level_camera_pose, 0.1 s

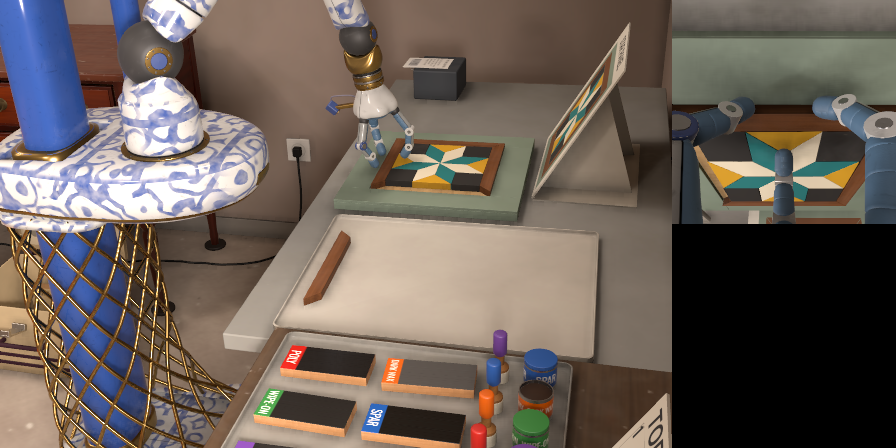R 55 747 1719, 18 98 -5, 71 -9 70, 56, tips 0 -36 146, 32 18 147, -31 18 146. Base. Camera 1594, -3 46 88, 100 7 0
R514687680518598495571491570056t500500500i500500500m500500500 B500500500

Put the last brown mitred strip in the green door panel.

R513683678518598495571491570049t500504500i495498500m504498500
